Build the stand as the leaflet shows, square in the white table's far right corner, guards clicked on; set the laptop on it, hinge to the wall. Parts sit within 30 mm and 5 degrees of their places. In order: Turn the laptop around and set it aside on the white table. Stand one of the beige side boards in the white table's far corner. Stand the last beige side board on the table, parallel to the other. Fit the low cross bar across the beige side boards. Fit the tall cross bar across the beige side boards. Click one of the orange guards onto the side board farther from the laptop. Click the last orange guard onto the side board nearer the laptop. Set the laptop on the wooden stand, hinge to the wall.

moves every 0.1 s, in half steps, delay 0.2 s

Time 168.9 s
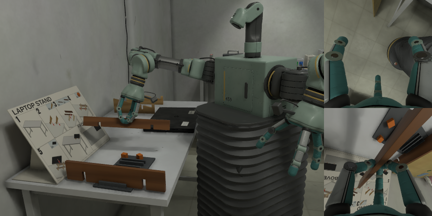C515 R461583516465591477481469407004t500485645i506507643m497506644e475530600 L578581408466594498439480576142t500582647i570459647m429459646e665547403

R502446642480508505500
R504448643482512504500
R504452643486516502500
R506456642487520501500
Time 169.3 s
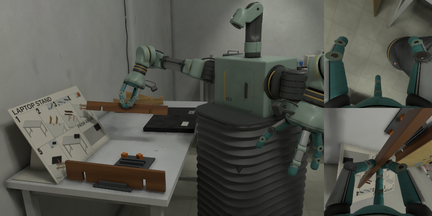C515 R460573538460585465482456412004t500485645i506507643m497506644e488536628 L578581408466594498439480576142t500582647i570459647m429459646e665547402

R507462644491524500500
R510466645493528499500
R511472647494532496500
R512476646496534495500
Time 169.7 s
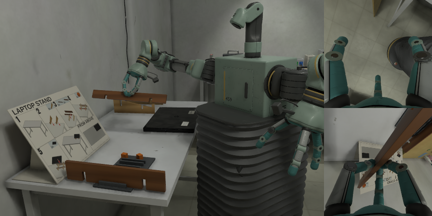C515 R461566561456582463474449418004t500485645i506507643m497506644e505543646 L578581408466594498439480576142t500582647i570459647m429459646e664547402

R514482645497536495500
R516488645498538492500
R517494646500542491500e572536528
R519500646499544489500
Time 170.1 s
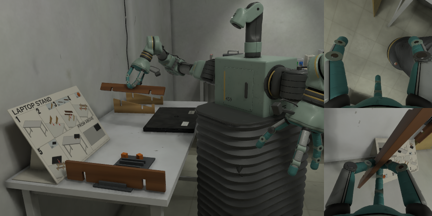C515 R462563584451582468459447426004t500485645i506507643m497506644e520550655 L578581409466594498439480576142t500582647i570459647m429459646e664547402

R519506646501546488500
R520512645500548487500
R521518642502550486500e562512515
R521524640503550483500e557510513
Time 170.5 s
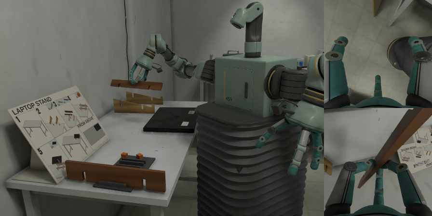C515 R464563608450584480440449438004t500485645i506507643m497506644e532556660 L578581408466594498439480576142t500582647i570459647m429459646e664547402

R520532638505548482500e551502510
R519538637506548480500e544498509
R520544634508548479500e538496507
R519550632507546477500e528500504
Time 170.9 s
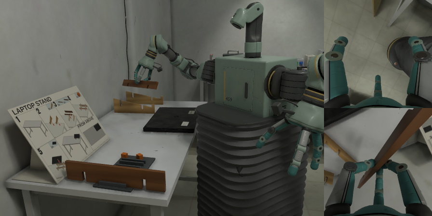C515 R467567631454589493421456457004t500485645i506507643m497506644e542558662 L578581409466594498438480576142t500582647i570459647m429459646e664547402

R518554630507546477500
R518560630506544475500
R517564629507544472500e503494501
R517566629507544472500e488498499
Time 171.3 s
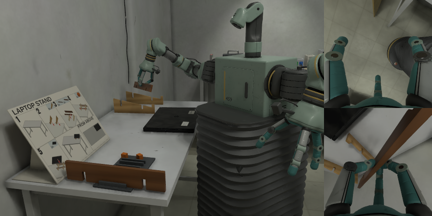C515 R470575653465594507408468477004t500485645i506507643m497506644e548557663 L578581408466594498439480576142t500582647i570459647m429459646e664547402

R518568624507544472500e479502497
R516568620507542472500e469504495
R515564610508538474500
R513558600507534477500
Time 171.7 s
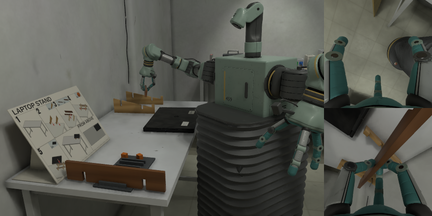C515 R473586674483597516401483500004t500485645i506507643m497506644e547557663 L578581409466594498438480576142t500582647i570459647m429459646e664547402

R512548583506528480500
R509538566504522485500
R506522541504514489500
hold
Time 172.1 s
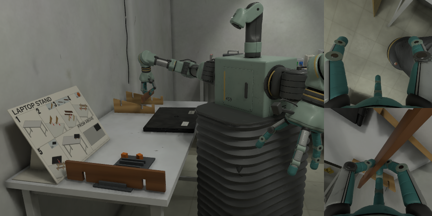C515 R475596691501598521402496520004t500485645i506507643m497506644e541557662 L578581409466594498438480576142t500582647i570459647m429459646e664547402

R503500507
hold
R503496501501500502500
hold
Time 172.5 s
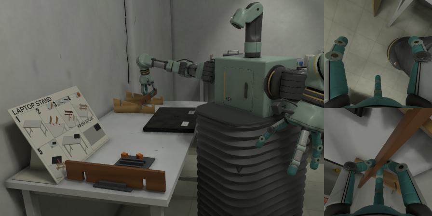C515 R476600696507597522403501526004t500485645i506507643m497506644e537556661 L577581409466594498439480576142t500582647i570459647m429459646e664547402

R502496499
hold
hold
hold
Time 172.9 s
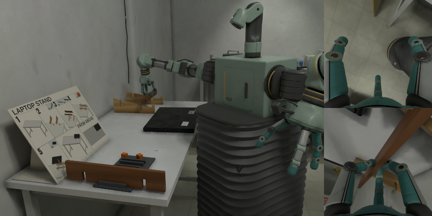C515 R476600696506597523403500526004t500485645i506507643m497506644e537556661 L578581409466594498438480576142t500582647i570459647m429459646e664547402

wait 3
R495500503503502501500
R487502506
R482504508505502502500
R484506508505502502500
R488512503
R495516503503502501500
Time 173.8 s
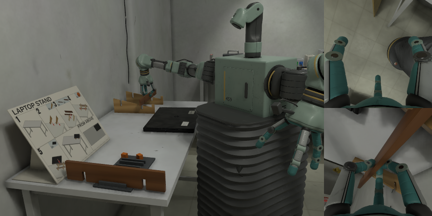C515 R474600697506597524404499527004t500485645i506507643m497506644e536556661 L578581409466594498438480576142t500582647i570459647m429459646e664547402

R500522500e497510499
R502524499e497516499
R502528499e502514499
R502528499
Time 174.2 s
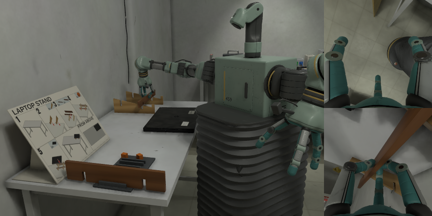C515 R472603698506596526404498527004t500485645i506507643m497506644e535556660 L578581409466594498439480576142t500582647i570459647m429459646e664547402

R503530501
R503532501
R503534501
R502532499
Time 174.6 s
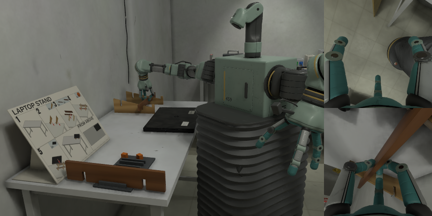C515 R472608698506596526404498527004t500485645i506507643m497506644e535558660 L578581409466594498438480576142t500582647i570459647m429459646e664547402

R502522499
hold
R502502499
hold
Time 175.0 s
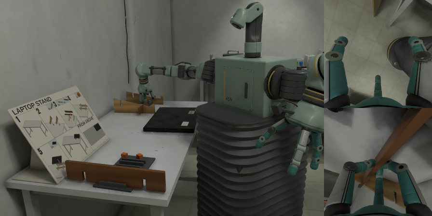C515 R472614698506596526404499528004t500485645i506507643m497507644e535559660 L578581409466594498438480576142t500582647i570459647m429459646e664547402

hold
Rt500527483i472482474m530479469
R503500501t500510495i489493493m512492492
Rt500499500i501500500m499500500
Rt500498500i501501500m499501500
Rt500497500i502501500m498501500
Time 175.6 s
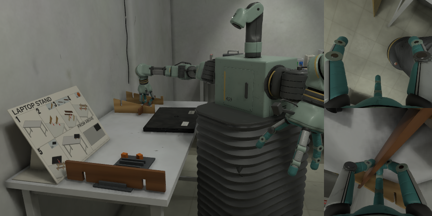C515 R472614698506596526404498527006t500485645i507507643m496507645e535559660 L578581408466594498438480576142t500582647i570459647m429459646e664547402

Rt500497500i503501500m497501500
Rt500486501i513506502m483507501
R502492499t500483501i517507502m477509500
R501472497t500489501i515507502m481507501
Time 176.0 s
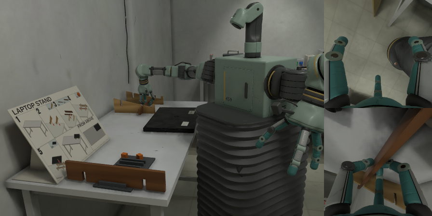C515 R472615698506596526404498527013t500480645i510509644m493509645e535560660 L578581409466594498439480576142t500582647i570459647m429459646e664547402

R499448494500498500500t500497500i509504501
R491426476499492503500t500501500i505502501e498488501
R483414453496484506500e501488502
R470418421493474510500e501492502
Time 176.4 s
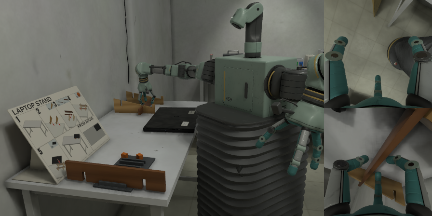C515 R472610698506596526404498527048t500467646i526516646m472517646e535559660 L578581409466594498438480576142t500582647i570459647m429459646e664547402

R462428399490466511500
R457436383489460514500
R454440376487458515500
R453442374487458515500e485492496
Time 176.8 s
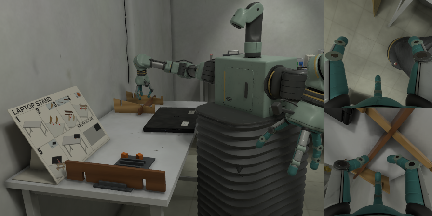C515 R467598685497597522401494513049t500467646i528516646m472517647e536557661 L578581409466594498438480576142t500582647i570459647m429459646e664547402

R453444374487458515500e475490494
R455444373487460515500e467492491
R457448372486460513500e465488490
R459450369488460512500e461488487
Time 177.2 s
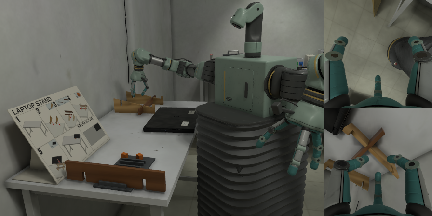C515 R459589665485598514401486491049t500467646i528516646m472517647e534555660 L578581409466594498438480576142t500582647i570459647m429459646e664547402

R463456367488460512500e458486486
R467460366489460509500e455486483
R470464364489462509500
R475468360490462507500
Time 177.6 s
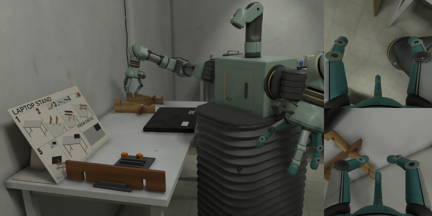C515 R452582644476597503407478470049t500467646i528516646m472517647e528553659 L578581409466594498439480576142t500582647i570459647m429459646e664547402

R479472358492464506500
R482478356491466504500
R485482357492466502500
R489488357492468502500
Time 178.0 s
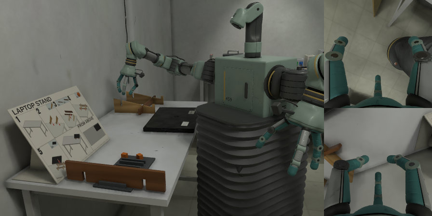C515 R447577621473596493416473453049t500467646i528516646m472517647e520550655 L578581409466594498438480576142t500582647i570459647m429459646e664547402

R493492356494468501500
R497494354494470501500
R498496353496472500500
R499498355495472498500e429470440
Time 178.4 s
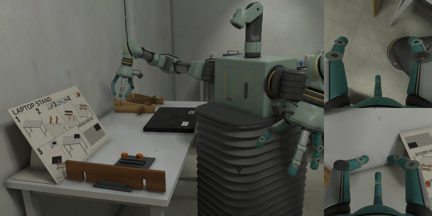C515 R445576598474595485426471440049t500467646i528516646m472517647e511547650 L578581408466594498438480576142t500582647i570459647m429459646e664547402

R501502354495474498500
R502502356496474500500
R506504354497476499500
R506506354497476499500
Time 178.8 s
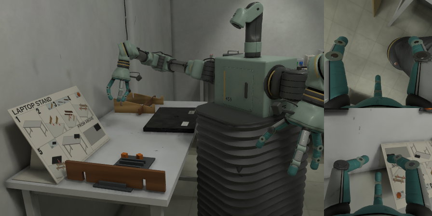C515 R445576574478595479435470430049t500467646i528516646m472517647e499542641 L578581408466594498438480576142t500582647i570459647m429459646e664547402

R507508353499478498500
R508512355499480498500
R511514356500480500500
R513516355502482499500
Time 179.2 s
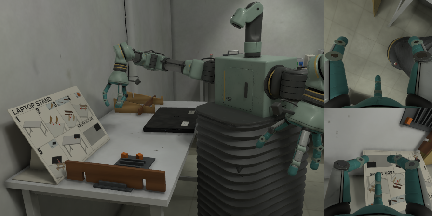C515 R446577550482595476445470422049t500467646i528516646m472517647e488539628 L578581408466594498438480576142t500582647i570459647m429459646e664547402

R515516356502482499500
R517518356504484500500
R517520356507486501500e456482362
R517520356510488502500e463484352
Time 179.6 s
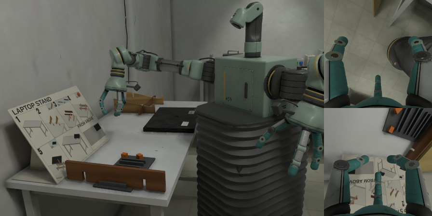C515 R448580527485596476453471417049t500467646i528516646m472517647e477537610 L578581408466594498438480576142t500582647i570459647m429459646e664547402

R520520357512488503500
R521522358515488504500
R522526358517490508500
R522526358519490509500
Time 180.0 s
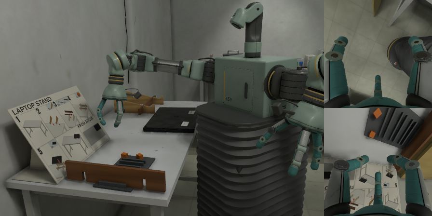C515 R450584504486597480459476412049t500467646i528516646m472517647e471534587 L578581408466594498438480576142t500582647i570459647m429459646e665547402

R524526357520492510500
R525526359522492510500
R525528363523494511500
R524526375523494511500
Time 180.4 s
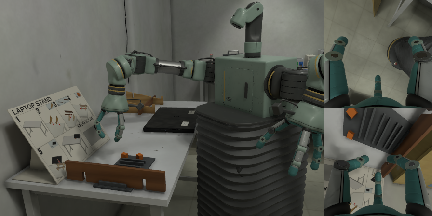C515 R454588481483598491465485408049t500467646i528516646m472517647e471532560 L578581408466594498438480576142t500582647i570459647m429459646e665547402

R521524387523496511500
R518518406520496510500
R515514427515496509500
R512508455
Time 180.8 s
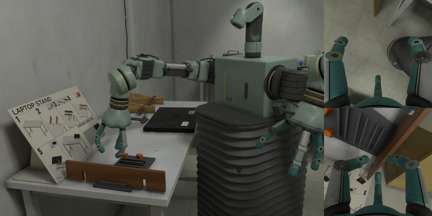C515 R457593460478597503468496405049t500467646i528516646m472517647e480534532 L578581408466594498438480576142t500582647i570459647m429459646e665547402

hold
R502500495501500502500
hold
hold
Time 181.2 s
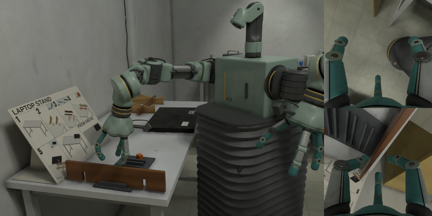C515 R459595453475596508469500405049t500467646i528516646m472517647e488536518 L578581408466594498438480576142t500582647i570459647m429459646e664547402

hold
R502496504
hold
R500498504t500503500i497498500m503498500
R493512508500500504500t500504500i496497500m504497500
R485528511501500506500t500504500m504497500
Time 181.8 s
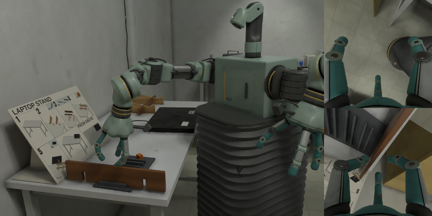C515 R458595452474596508469500405049t500467646i528516646m472517647e489536517 L578581408466594498439480576142t500582647i570459647m429459646e664547402

R483544515503500507500t500504500i496498500m504497500
R486550513503500505500t500504500i496498500m504497500
R494552511t500504500i496498500m504498500
R500544509t500504500i496498500m505498500
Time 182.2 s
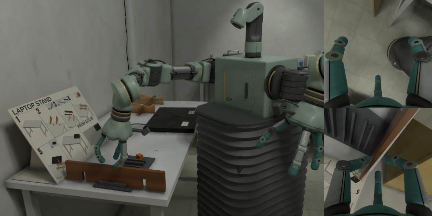C515 R456598453472596509469500405039t500472646i524514646m476514647e488539518 L578581408466594498439480576142t500582647i570459647m429459646e664547402

R501530506t500504500i496498500m505498500
Rt500504500i496498500m504497500
Rt500504500i496497500m504497500
Rt500504500i496497500m504497500
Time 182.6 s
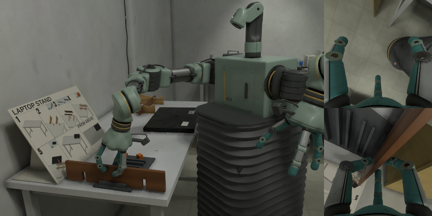C515 R455606455471595510469500405028t500477646i519511646m481511647e487543518 L578581408466594498439480576142t500582647i570459647m429459646e664547402

Rt500504500i496497500m505497500
Rt500504501i496498500m505497500
Rt500499501i495498500m505497500
R502498504t500499500i500500499m506496499
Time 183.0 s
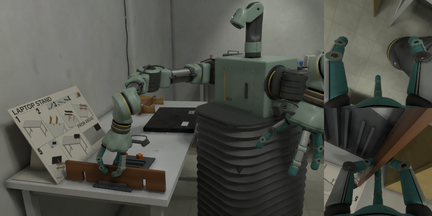C515 R455607455471595510469500405018t500482646i515508647m486508647e487544518 L578581408466594498439480576142t500582647i570459647m429459646e664547402

Rm506496499
Rt500518492i483489489m517489488
Rt500532481i467480473m531481472
Rt500540470i461477459m536476456
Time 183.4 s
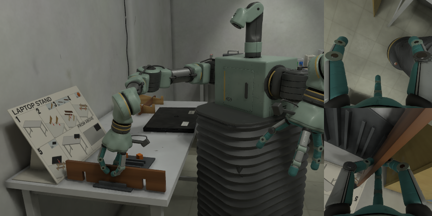C515 R455607455471595510469500405014t500481647i513508646m491506647e487544518 L578581408466594498438480576142t500582647i570459647m429459646e664547402

Rt500538471m535477456
Rt500537472m535476457
Ri466477461
hold
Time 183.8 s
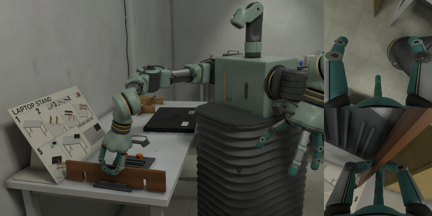C515 R455607455471595510469500405004t500485646i505506643m496506644e487544518 L578581408466594498439480576142t500582647i570459647m429459646e664547402

R502494504
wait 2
R502470504
R502446508
R502424528498506501500
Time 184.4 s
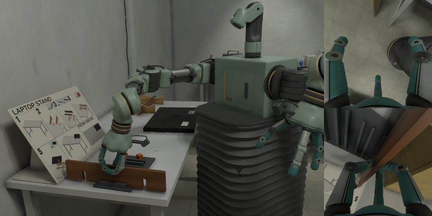C515 R455607455471595510469500405004t500485646i505506643m496506644e487544518 L578581408466594498439480576142t500582647i570459647m429459646e664547402

R504416556500512500500
R504424591500518500500
R504436619500524500500
R504450637500528500500
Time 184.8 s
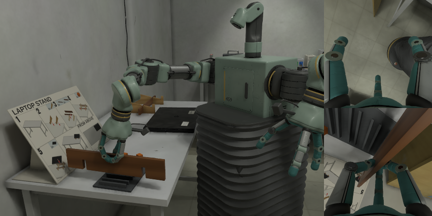C515 R455596459471595510466500406004t500485646i505506643m496506644e485537522 L578581408466594498439480576142t500582647i570459647m429459646e664547402

R504456643499530498500
R503460644499530498500
R503460644499530498500
R501462645499532498500
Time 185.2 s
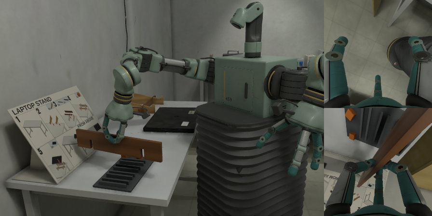C515 R456588480472595514453499412004t500485646i505506643m496506644e478527540 L578581408466594498439480576142t500582647i570459647m429459646e664547402

R501464645501532497500
R497466647501532497500
R494468646502532499500
R493472647500532500500
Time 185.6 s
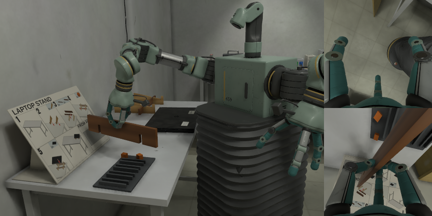C515 R456583503475595518438499421004t500485646i505506643m496506644e475518560 L578581408466594498439480576142t500582647i570459647m429459646e665547402

R493474647500532500500
R490476646499530498500
R488476646499530498500
R487478645499532498500
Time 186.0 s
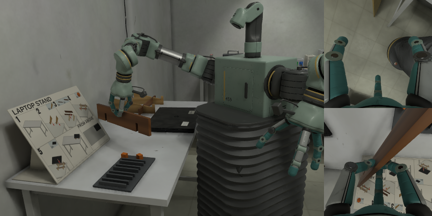C515 R454579526479595521426498433004t500485646i505506643m496506644e476513580 L578581408466594498439480576142t500582647i570459647m429459646e665547403

R485480645500532500500e531512616
R484482646500532500500
R484486646500532500500
R481486645499532498500
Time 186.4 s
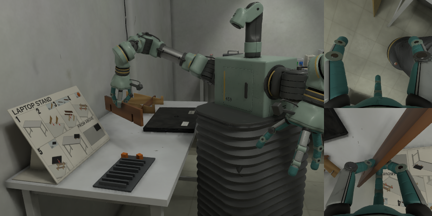C515 R452576549483596524415498447004t500485646i505506643m496506644e480513600 L578581408466594498439480576142t500582647i570459647m429459646e665547403

R481488645499532498500
R478488644499530498500
R478492644502530499500
R476494643502530499500
